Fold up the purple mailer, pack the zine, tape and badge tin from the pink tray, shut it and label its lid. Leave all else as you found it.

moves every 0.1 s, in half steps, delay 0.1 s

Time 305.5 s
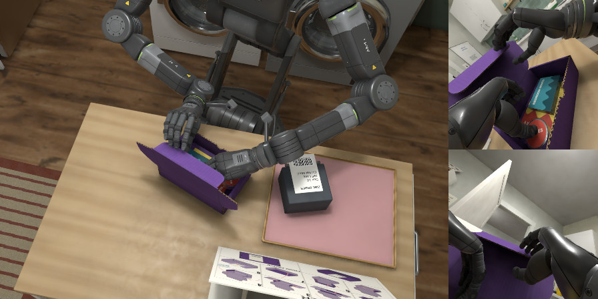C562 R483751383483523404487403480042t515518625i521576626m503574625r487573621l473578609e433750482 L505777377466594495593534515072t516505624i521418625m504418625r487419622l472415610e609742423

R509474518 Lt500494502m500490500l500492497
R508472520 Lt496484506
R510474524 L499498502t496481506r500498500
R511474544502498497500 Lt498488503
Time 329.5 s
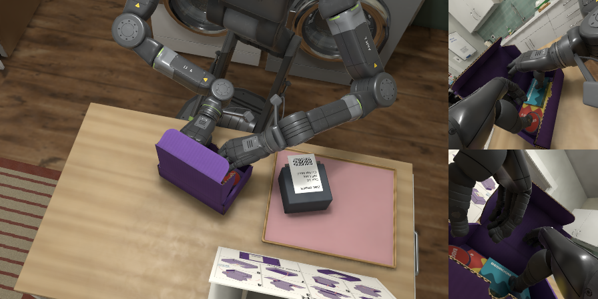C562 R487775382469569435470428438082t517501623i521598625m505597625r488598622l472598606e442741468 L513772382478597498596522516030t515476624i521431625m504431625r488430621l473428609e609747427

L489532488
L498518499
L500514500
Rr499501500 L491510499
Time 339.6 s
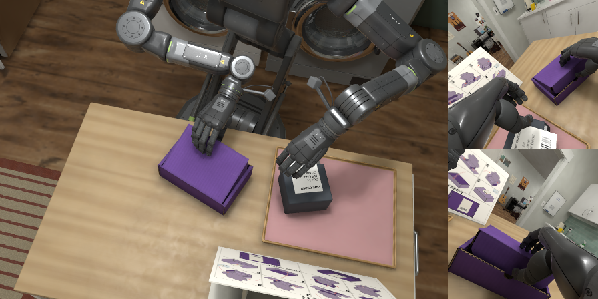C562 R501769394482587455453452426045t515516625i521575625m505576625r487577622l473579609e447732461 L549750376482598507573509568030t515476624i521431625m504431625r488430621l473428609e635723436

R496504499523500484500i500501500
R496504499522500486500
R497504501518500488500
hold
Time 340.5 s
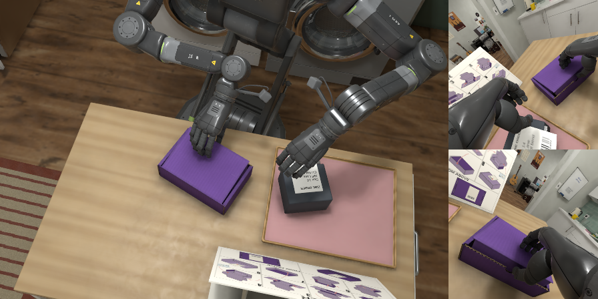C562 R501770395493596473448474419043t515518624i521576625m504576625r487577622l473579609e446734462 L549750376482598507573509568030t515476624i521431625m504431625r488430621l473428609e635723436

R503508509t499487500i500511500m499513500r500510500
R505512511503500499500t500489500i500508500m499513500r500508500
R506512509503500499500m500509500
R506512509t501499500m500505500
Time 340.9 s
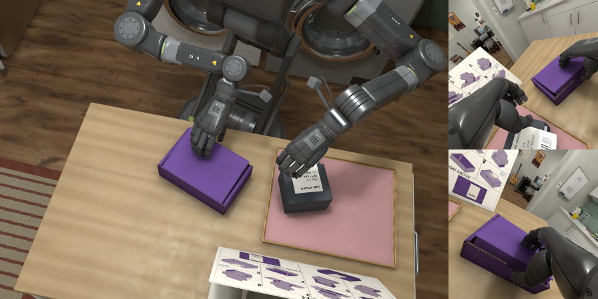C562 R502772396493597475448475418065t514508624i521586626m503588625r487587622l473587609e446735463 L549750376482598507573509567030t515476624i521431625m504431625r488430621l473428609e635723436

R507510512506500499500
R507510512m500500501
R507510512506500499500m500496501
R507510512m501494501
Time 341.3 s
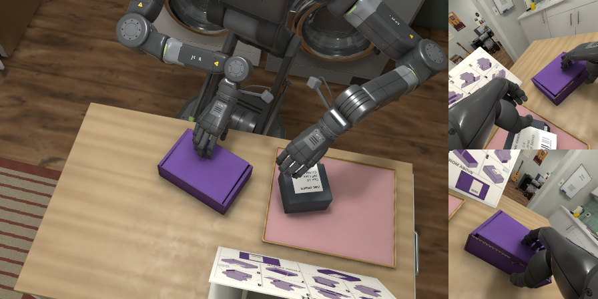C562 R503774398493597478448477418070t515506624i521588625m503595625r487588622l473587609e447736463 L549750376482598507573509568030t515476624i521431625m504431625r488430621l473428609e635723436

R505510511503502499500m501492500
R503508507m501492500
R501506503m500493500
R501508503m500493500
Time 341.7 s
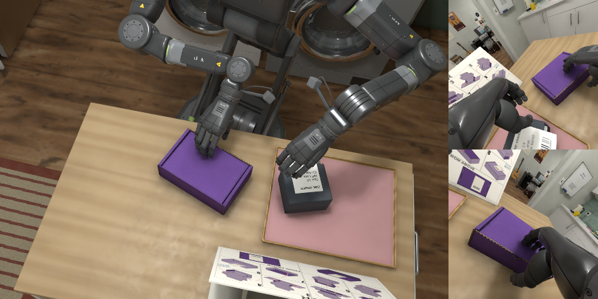C562 R505776399493598479447478418068t515506624i521588625m504591625r487588622l473587609e449738463 L549750376482598507573509568030t515476624i521431625m504431625r488430621l473428609e635723436

hold
Rm500492500
R501508503
Rm500491500
Rm500490500
hold
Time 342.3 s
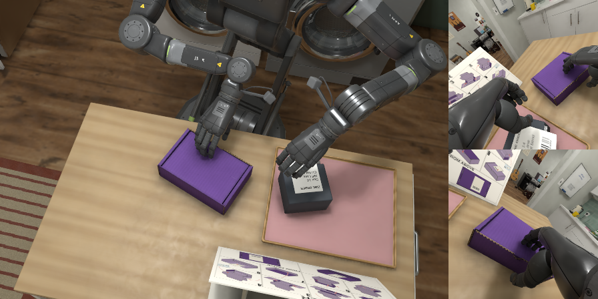C562 R505776399492597478447477418068t515506624i521588625m504591625r487588622l473587609e449738463 L549750376482598507573509568030t515476624i521431625m504431625r488430621l473428609e635723436

R492488504505496496500t500506500i500495500m500492500r500495500l500494500
R479454505505492493500t500512500i500489500m500488500r500489500l500489500e467476499
R459434503502486489500t500512500i500488500m500489500r500488500l500489500e437466508
R436438502502476487500t500511500i500488500m500488500r500488500l500489500e409468527
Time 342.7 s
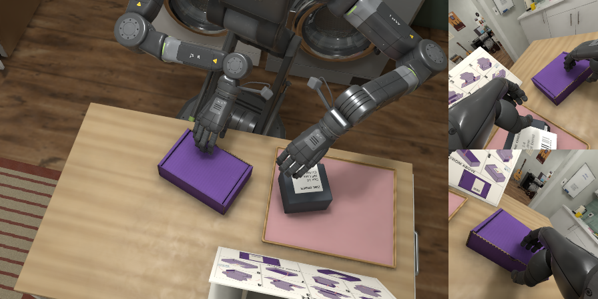C562 R502771400495598480450480416051t515514624i521580626m504581625r487580622l473578609e446736463 L549750376482598507573509568030t515476624i521431625m504431625r488430621l473428609e635723436

R419456505502470482500t500509500i500488500m500488500r500488500l500490500e392476548
R415466505502468482500t499509500i500494500m500489500r500494500l500495500e391478561
R416472506502468482500t499504500i500494500m500495500r500494500l500497500e400476568
R417474504501470484500t500503500m500497500e409474573
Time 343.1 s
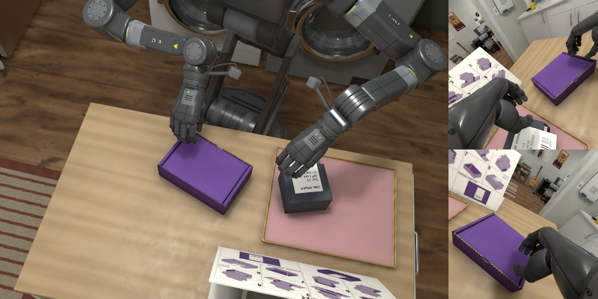C562 R487762400510598482466486407026t515526624i521568626m504566625r487568622l473568609e426730472 L549750376482598507573509567030t515476624i521431625m504431625r488430621l473428609e635723436

R419478505501470481500e419472576
R417480504501468481500t501510498i500495499m500496499
R416480506502468482500t500501500i500499500m500499500
R417480504501470484500t500507499i500496499m500498500
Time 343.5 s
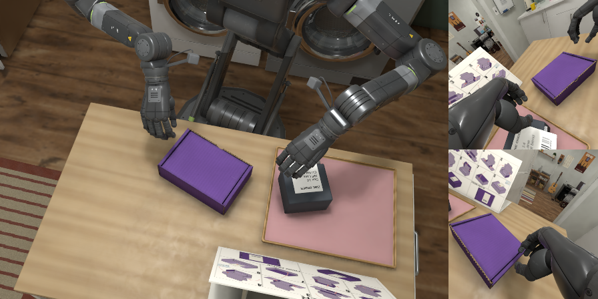C562 R472758401525596487486490401017t515531624i521563625m504563625r487565622l473567609e408725487 L549750376482598507573509568030t515476624i521431625m504431625r488430621l473428609e635723436

R434482504500476486500t500497501i500502500m500501500
R466490503m500501500
hold
R500498500t500499500
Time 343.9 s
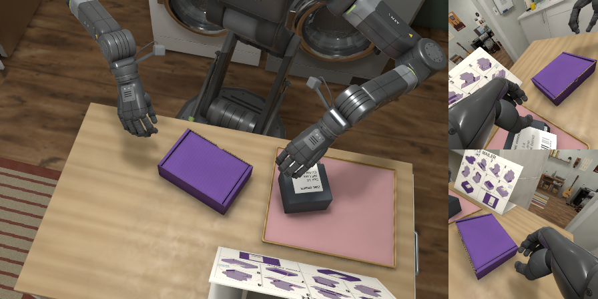C562 R461756402534594492499491400019t515530624i521564625m504564625r487565622l473567609e401720496 L549750376482598507573509568030t515476624i521431625m504431625r488430621l473428609e635723436

hold
R499498502 B499500501
B495497511
B487492527
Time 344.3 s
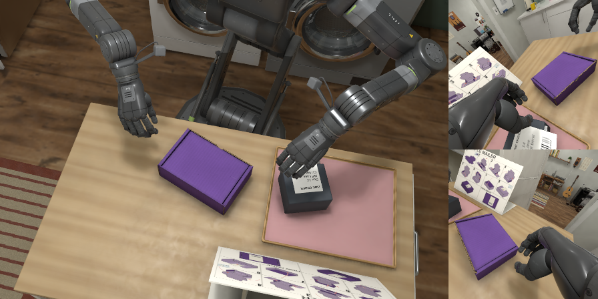C562 R462756401534594492499492400020t515530624i521564625m504564625r487565622l473567609e401720496 L549750376482598507573509568030t515476624i521431625m504431625r488430621l473428609e635723436

B479487546
B473484558
B471483561
B473484556
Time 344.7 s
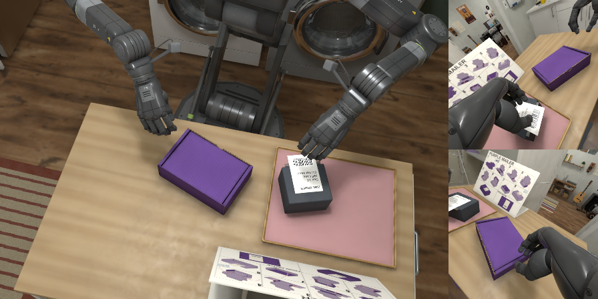C562 R476755405535594496513492401020t515530624i521564625m504564625r487565622l473567609e402720491 L566750391481598504563509577030t515476624i521431625m504431625r488430621l473428609e642723458

B479488544
B488493527
hold
hold
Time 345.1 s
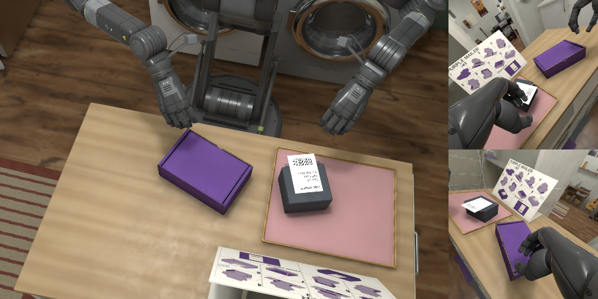C562 R486755410535594500523491403020t515530624i521564625m504564625r487565622l473567609e405720486 L577750406480598502554509583030t515476624i521431625m504431625r488430621l473428609e646723484

hold
hold
hold
hold
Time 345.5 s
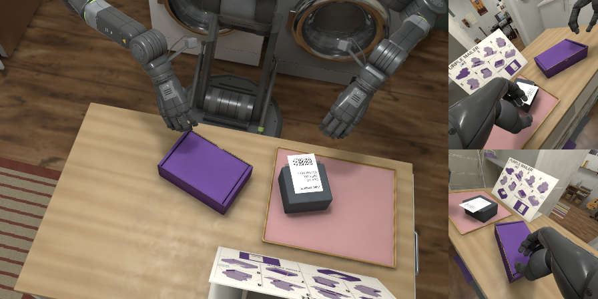C562 R486756408535594500523492403020t515530624i521564625m504564625r487565622l473567609e405720485 L577750404480598503555509583030t515476624i521431625m504431625r488430621l473428609e646723484

hold
hold
hold
R481498499500504500500 L493506500488490499500t500499500i500501500m500501500r500502500l500502500
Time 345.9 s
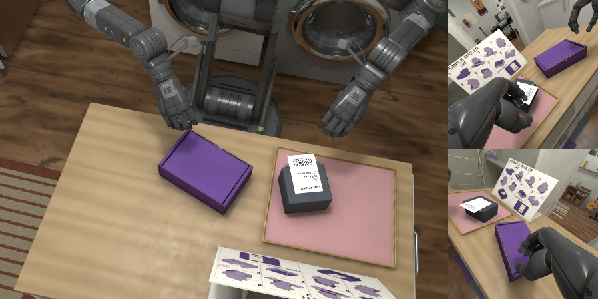C562 R486756409535594500523492403020t515530624i521564625m504564625r487565622l473567609e405720485 L577750405481598502555509583030t515476624i521431625m504431625r488430621l473428609e646723484

R463498497500510500500 L486514503477480499500t501493499i500504499m500502499
R451496493500512500500 L482518505470476499500t500499500i500501500m500501500
R453496494500512500500 L482516505470476499500t501493498i500504499m500502499
R454498493500510500500 L482518502470476499500t500502500i500499500m500500501
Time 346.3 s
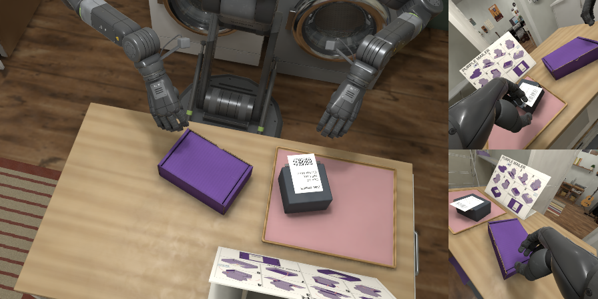C562 R479755407535594498517492402020t515530624i521564625m504564625r487565622l473567609e403720488 L575753404482597485544522587025t515472624i521433625m504432625r488432621l473430609e647726489

R454500493500510500500 L483518500470474499500t500502501
R454498493498512499500 L483518500470474499500
R454498493498512499500 L483518500470474499500
R454498493500512500500 L483520500470476499500m500500499
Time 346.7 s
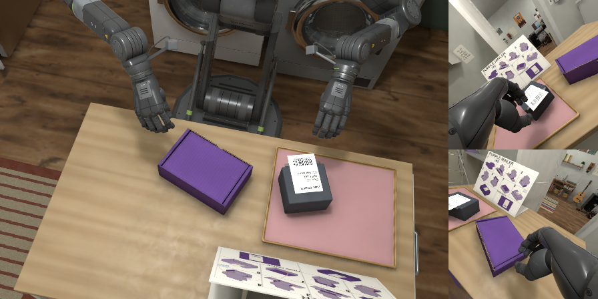C562 R470755406535593495509491401020t515530624i521564625m504564625r487565622l473567609e400719492 L572757403487592462528540587026t515474624i521433625m504432626r488432621l473430609e640742496

R454498493500512500500 L484520499470476499500
R454498493500512500500 L484522499470474499500
R458498493500510500500 L484520499470474499500
R473498496500506500500 L483520500470474499500
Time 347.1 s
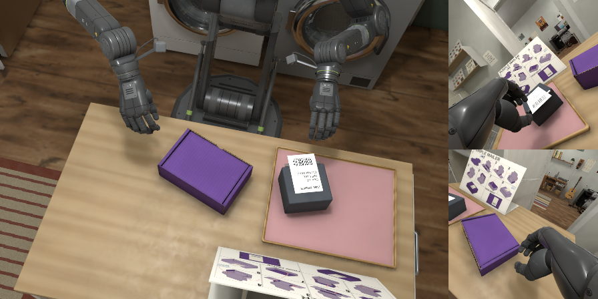C562 R461755404535594492501491400020t515530624i521564625m504564625r487565622l473567609e398718495 L569761402496582442513558581026t515474625i521433625m504432625r488432621l473430609e624760506

R489498498 L484520499470474499500
L485522497470474499500e369546563
L485522497471474497500e371532557
L485520497471476497500e372520548
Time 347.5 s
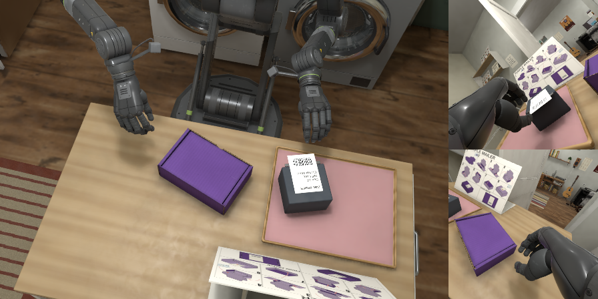C562 R459755403535593492499491400020t515530624i521564625m504564625r487565622l473567609e397718496 L566765401509568427500573568026t515474625i521433625m504432625r488432621l473430609e599772519

L485520497472476498500e376510539
L485520497475478497500e395502525
L485522497475478497500e436500505
L486520495475478497500e485504483
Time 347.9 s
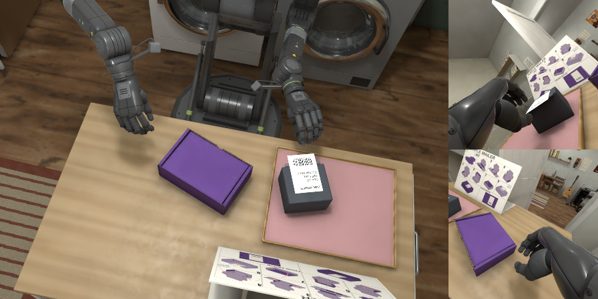C562 R459755403535593492499491400020t515530624i521564625m504564625r487565622l473567609e397718496 L563769401522553418492584553026t515474625i521433625m504432625r488432621l473430609e575775527

L485518494471478500500e519508462
L489514495474480499500e524508458
L495506497484488499500
hold
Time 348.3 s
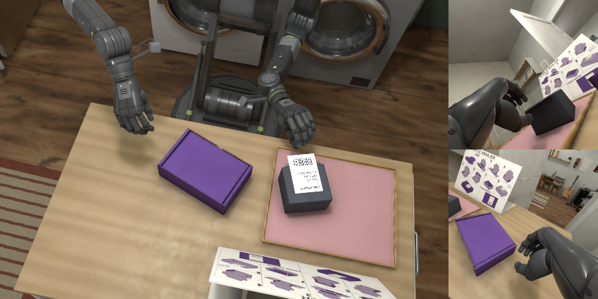C562 R459755403534593492499491400020t515530624i521564625m504564625r487565622l473567609e397718496 L561772400535538414486593535026t515474625i521433625m504432625r488432621l473430609e575776522

L502498501
hold
hold
hold
L504500501
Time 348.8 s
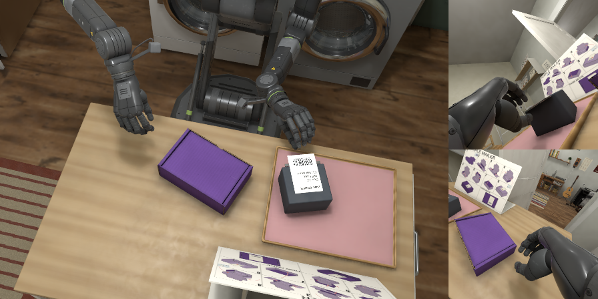C562 R459755403535593492499491400020t515530624i521564625m504564625r487565622l473567609e397718496 L561772400535537414486593535026t515474625i521433625m504432625r488432621l473430609e575776521

R503498499 L506500499
hold
L503500499
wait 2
L503500485t500499499i500499500m500499500r500501500l500501500e512502482
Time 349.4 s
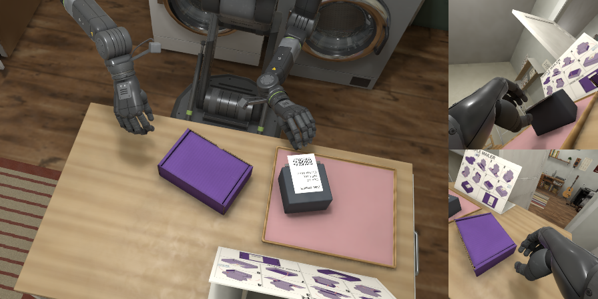C562 R459755403535593492499491400020t515530624i521564625m504564625r487565622l473567609e397718496 L561772399535537414486593535026t515474625i521433625m504432625r488432621l473430609e576776521

L505502472t500494499i500501500m500501500e524502461
L506502463t500499500e531502451
L506504463t500498500i500501500m500501500e528500452
L506502463t500493498i500504499m500502499e528500452
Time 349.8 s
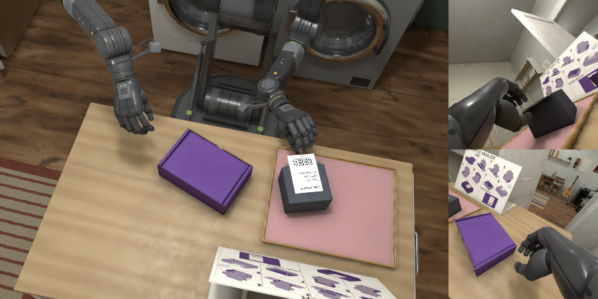C562 R459755403535593492499491400020t515530624i521564625m504564625r487565622l473567609e397718496 L562772395535537414486593534022t515470624i521433625m504433625r488433621l473431609e579777514

L505500467t500502500i500500501m500501500e526498455
L505500479e518498471
hold
hold
